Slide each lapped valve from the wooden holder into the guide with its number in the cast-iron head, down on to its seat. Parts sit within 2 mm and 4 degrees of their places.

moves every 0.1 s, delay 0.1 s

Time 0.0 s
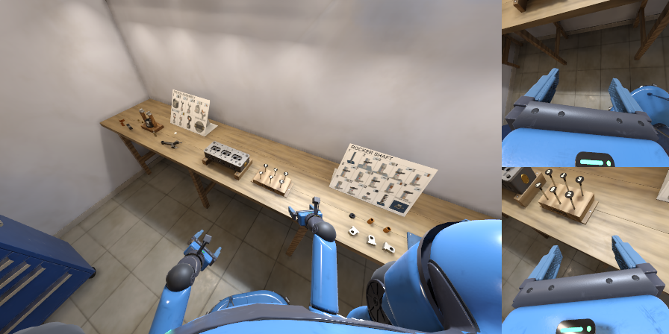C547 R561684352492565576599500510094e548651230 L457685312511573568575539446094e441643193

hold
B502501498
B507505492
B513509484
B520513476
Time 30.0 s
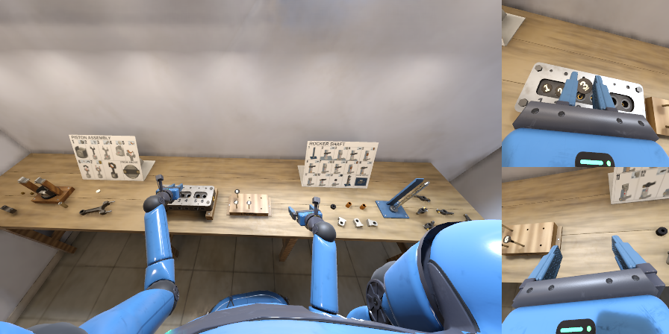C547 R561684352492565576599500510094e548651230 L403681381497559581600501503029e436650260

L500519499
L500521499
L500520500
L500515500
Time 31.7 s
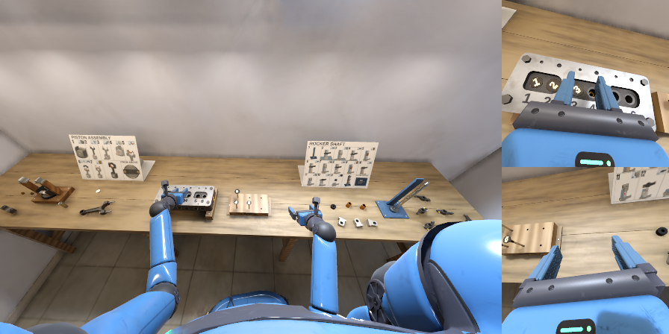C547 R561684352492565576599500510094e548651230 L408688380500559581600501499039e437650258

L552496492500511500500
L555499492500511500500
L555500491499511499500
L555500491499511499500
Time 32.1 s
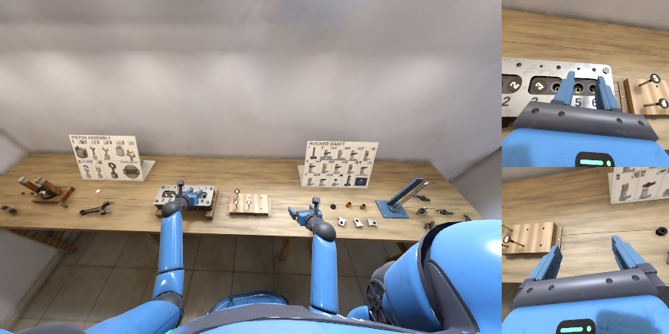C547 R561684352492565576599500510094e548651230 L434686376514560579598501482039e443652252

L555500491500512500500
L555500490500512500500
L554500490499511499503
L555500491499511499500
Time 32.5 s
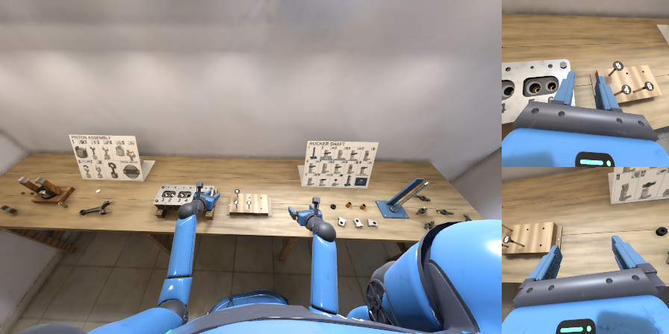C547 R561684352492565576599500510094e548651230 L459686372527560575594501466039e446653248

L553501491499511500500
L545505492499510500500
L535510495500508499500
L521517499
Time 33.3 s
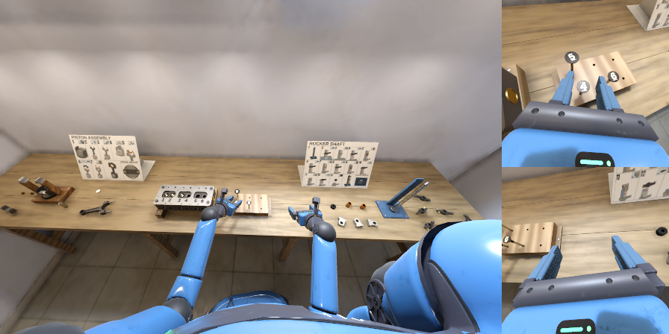C547 R561684352492565576599500510094e548651230 L482696369539561569587500451042e448653250

hold
hold
hold
L500500500500500500472
hold
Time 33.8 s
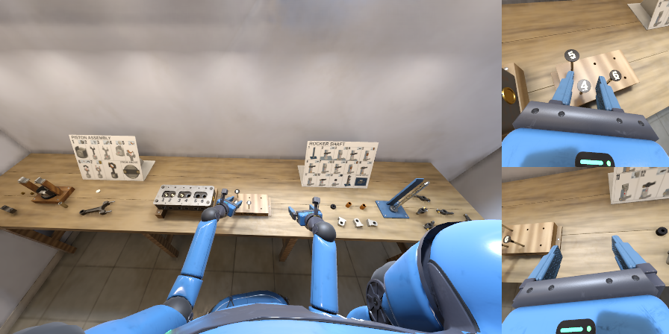C547 R561684352492565576599500510094e548651230 L481697370539561569587500451042e448653250

hold
hold
hold
hold
L500496500
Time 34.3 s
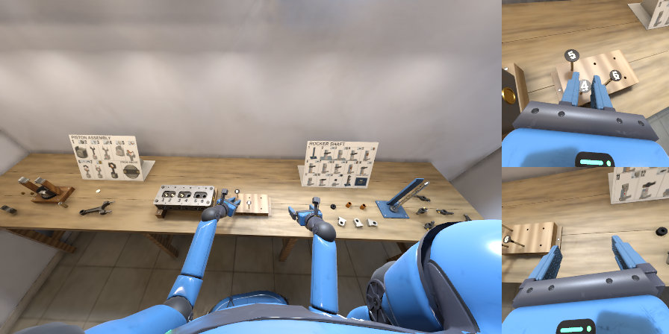C547 R561684352492565576599500510094e548651230 L481697370539561569587500451024e448653250

L500490500
L500480499
L500468499
L498458500
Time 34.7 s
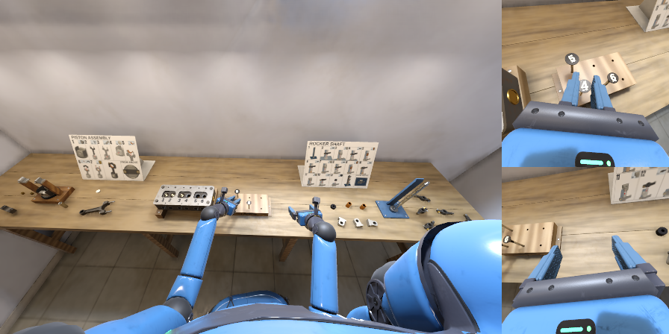C547 R561684352492565576599500510094e548651230 L481691369539561569587500451024e448653250

L493452502500499500500
L482455504500496500500
L468464506500493500500
L456477508500491500500
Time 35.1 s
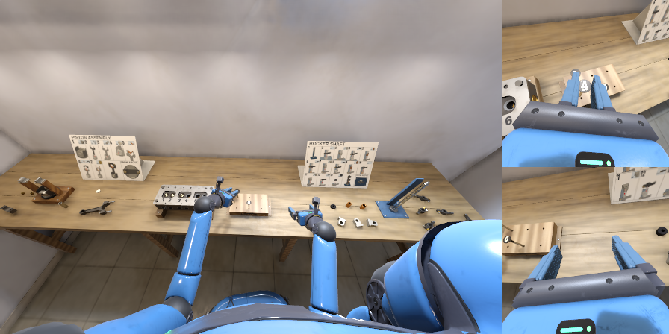C547 R561684352492565576599500510094e548651230 L477673370537561570588500453024e448653251

L450490509500489500500
L447497510500488500500
L446499510500488500500
L446499509500488500500
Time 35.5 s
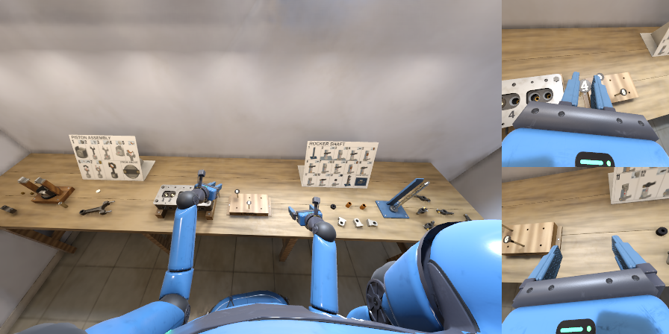C547 R561684352492565576599500510094e548651230 L453667374524561575595500470024e445652254

L446500508500488500500
L446500508500488501500
L447500509500488501500
L453503508500490500500
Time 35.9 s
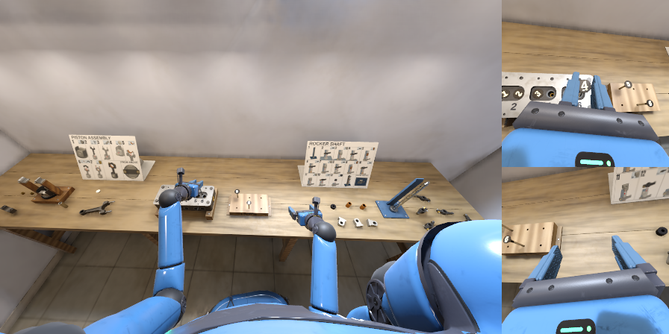C547 R561684352492565576599500510094e548651230 L432667378512561578599500485024e442651256

L463506506500493500500
L474509503500496500500
L484509502
L492507501500499501500
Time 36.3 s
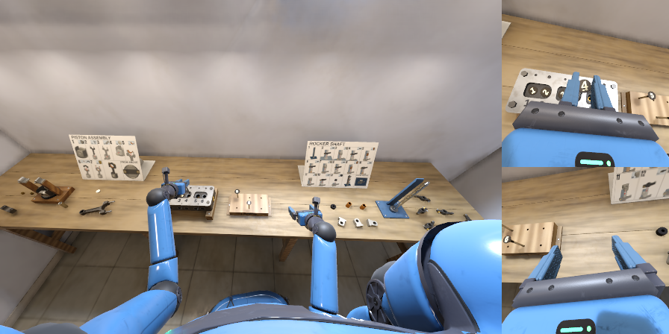C547 R561684352492565576599500510094e548651230 L414670380503561579600499496024e438650260

hold
hold
L500500500
hold
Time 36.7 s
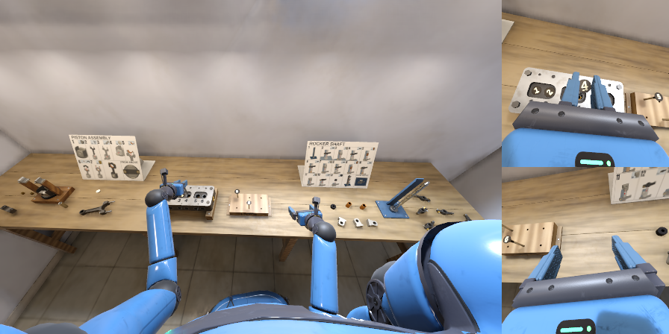C547 R561684352492565576599500510094e548651230 L413671381502561579600500497024e438650260

L500502500
L500505500
L500510499
L500514499
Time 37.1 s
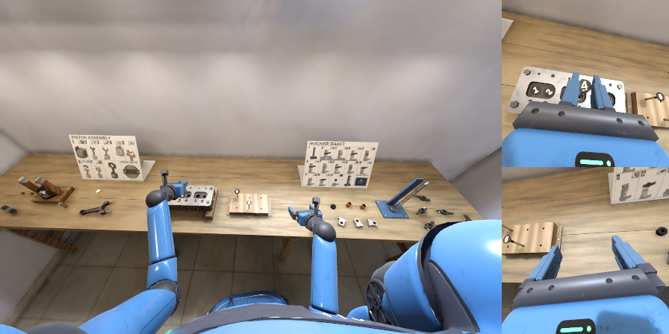C547 R561684352492565576599500510094e548651230 L413673381502561579600500497024e438650260

L500515500
L500513500
L500511500
L500510500
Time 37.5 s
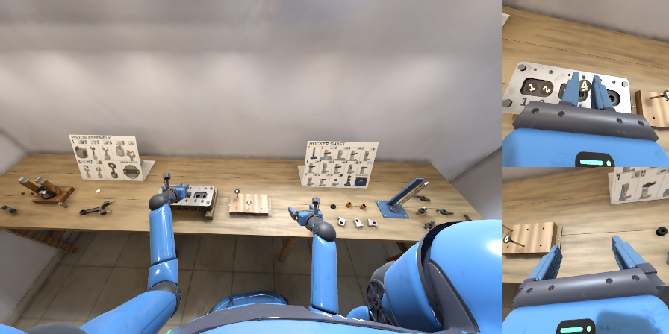C547 R561684352492565576599500510094e548651230 L413680381502561579600500497024e438650259

L500512500
L500517499
L500520499
L500521500
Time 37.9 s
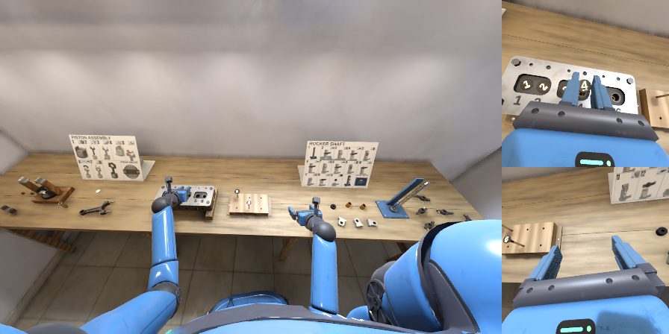C547 R561684352492565576599500510094e548651230 L413686381502561579600500497024e438650259

L500518500
L500512500
L500507500500500500511
hold
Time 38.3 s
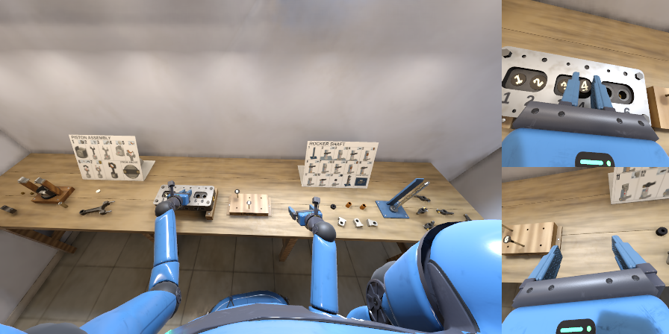C547 R561684352492565576599500510094e548651230 L413694381502561579600500497024e438650259

hold
hold
hold
hold
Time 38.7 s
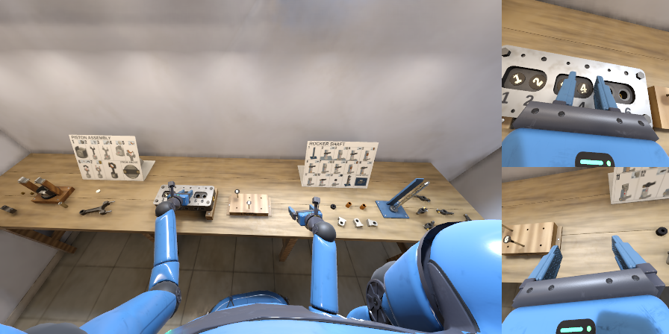C547 R561684352492565576599500510094e548651230 L413694381502561579600500497035e438650259

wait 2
L501493500
L504486500
L518483501500503500500
L533483502500507500503
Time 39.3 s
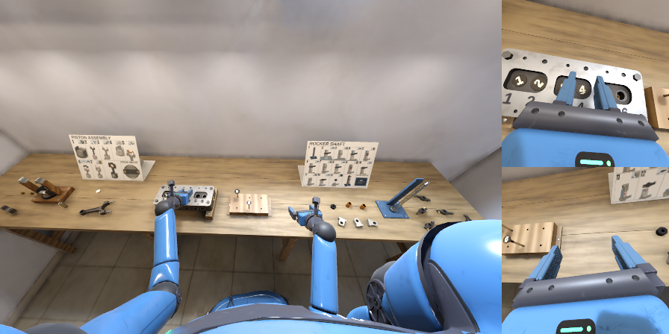C547 R561684352492565576599500510094e548651230 L414690381503561579600500496035e439651259

L546489503501509499500
L554496504501510499505
L557499504500511500500
L557499504500512500507
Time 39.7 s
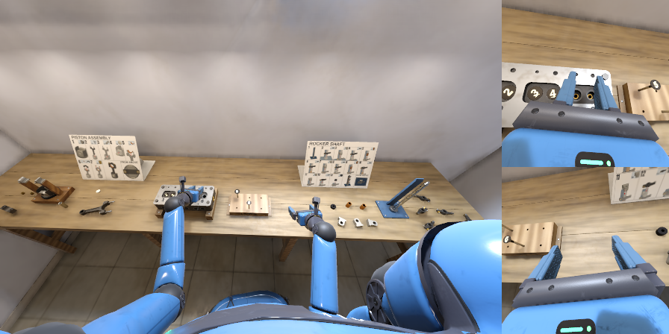C547 R561684352492565576599500510094e548651230 L432686382512561578599500485036e441651258

L556499504501511499500
L556500504501511499500
L557500503501511500500
L555500503501511500504
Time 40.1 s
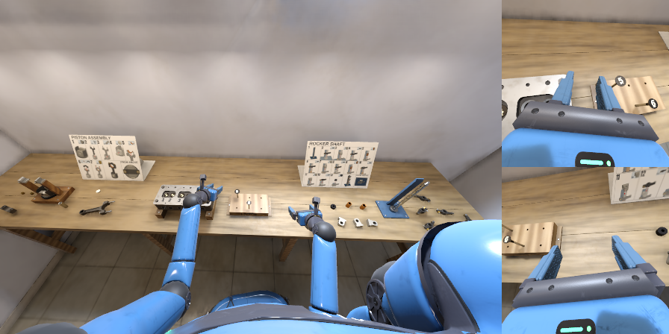C547 R561684352492565576599500510094e548651230 L458686384526560576595500468043e445651260

L547503504500510499500
L538509504500508499500
L523516503
L510521502500502500500
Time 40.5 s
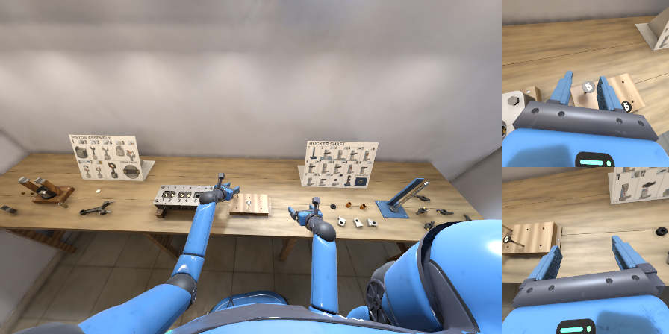C547 R561684352492565576599500510094e547651230 L479688386536560571589500455047e449649265

L504520502
L502515502
L500508500
L500503499
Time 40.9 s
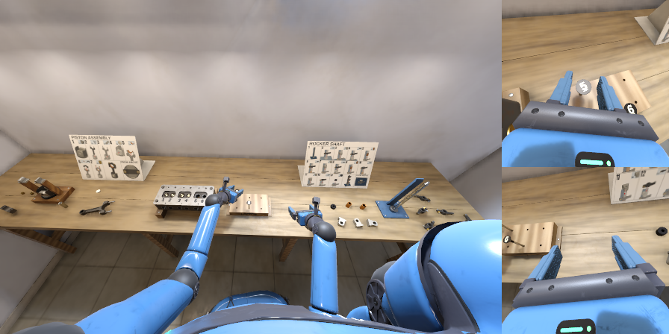C547 R561684352492565576599500510094e548651230 L482697387538560571588500453047e450648267

hold
hold
L500499500500500500473
hold
hold
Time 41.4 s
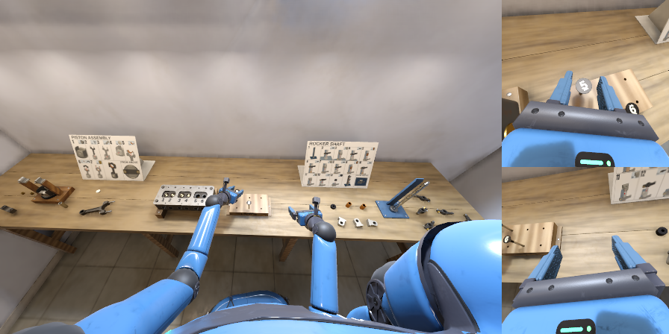C547 R561684352492565576599500510094e548651230 L482697387538560571588500453047e450648267

hold
hold
hold
L500499500
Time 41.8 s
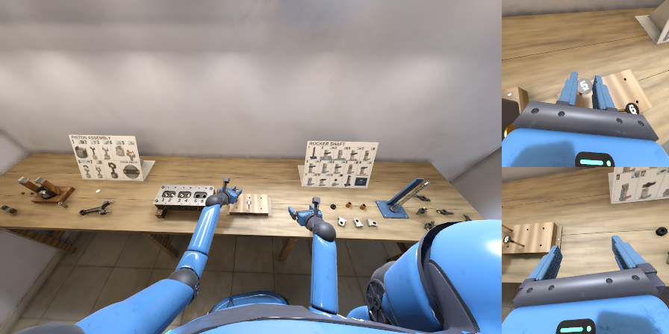C547 R561684352492565576599500510094e548651230 L482697387538560571588500453029e450648267

L500494500
L500486500
L500474500
L499462499
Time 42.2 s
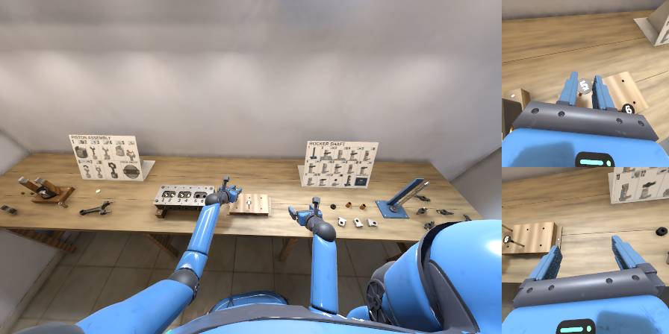C547 R561684352492565576599500510094e548651230 L482691387538560571588500453029e450648266

L495454499500499500500
L489452499500498500500
L476459498500495500500
L462470497500492500500
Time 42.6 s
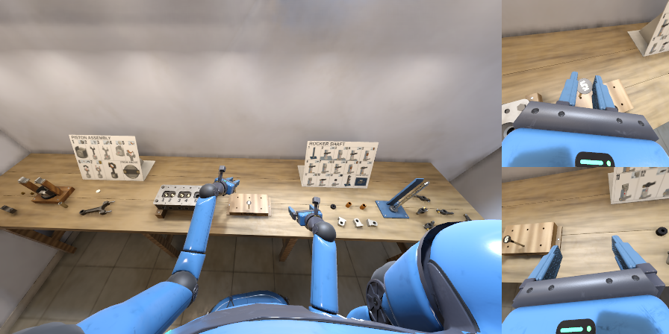C547 R561684352492565576599500510094e548651230 L478673387536560572590500455029e449649266

L453484495500491500500
L447494494500490500500
L446499494501489500500
L446500494501488500500
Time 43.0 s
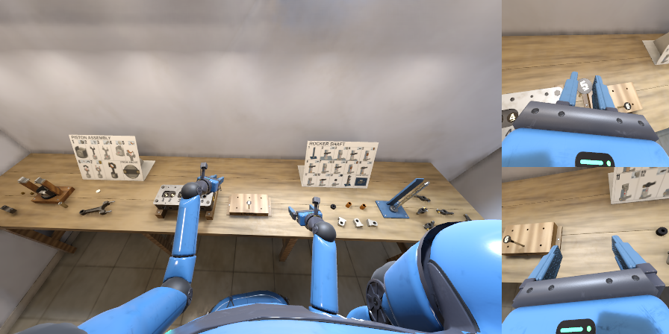C547 R561684352492565576599500510094e548651230 L457667384525560576595500469029e446650262

L447500494500489500500
L450500494500490500500
L459504495500492501500
L469509496500494501500
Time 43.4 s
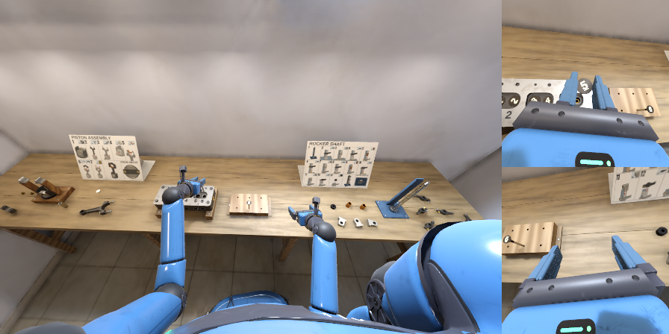C547 R561684352492565576599500510094e548651230 L434667381513559579599499484029e442651258

L479510498
L488509499500499500500
L494504499
L499501499
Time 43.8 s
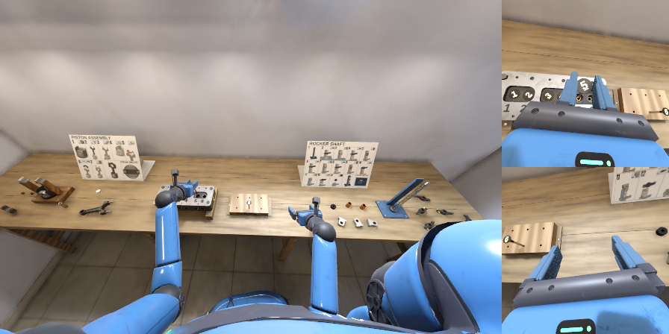C547 R561684352492565576599500510094e548651230 L426671380510559580599500488029e441651257

hold
hold
L500503500
L500507500
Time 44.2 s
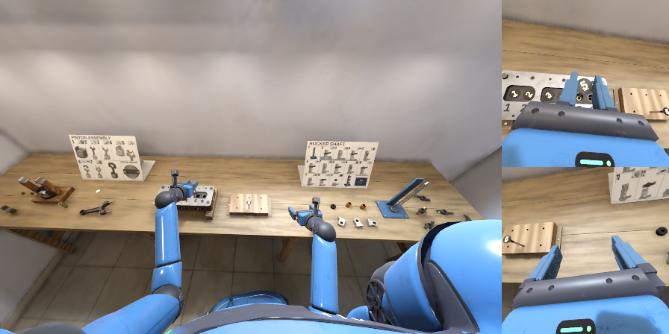C547 R561684352492565576599500510094e548651230 L426672380510559580599500488029e440651257

L500512500
L500516500
L501515500
L501511500
